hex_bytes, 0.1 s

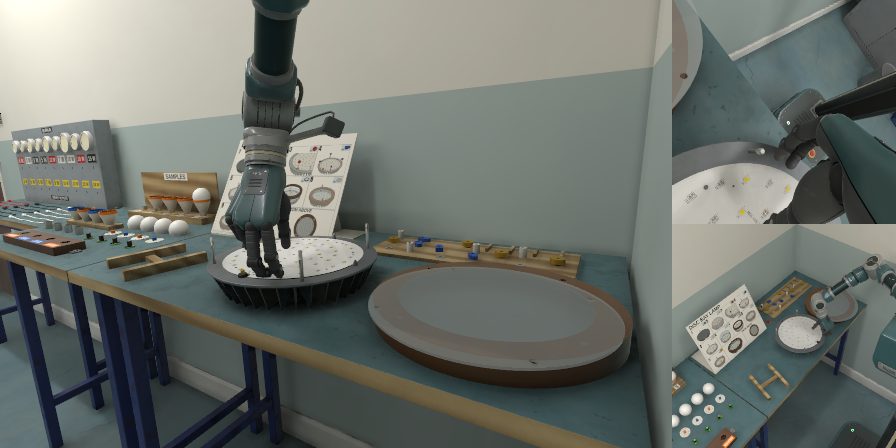R -93 168 566, 9 94 33, -27 35 -90, 56, tips 7 2 125, 24 73 125, 5 73 125, -10 43 56, -22 42 51. Base. Camera 249, -1 21 98, 100 5 0

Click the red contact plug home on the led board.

7FA7B173D7D47F48045757F37C07F3800800800800800800800800800800800800800800800
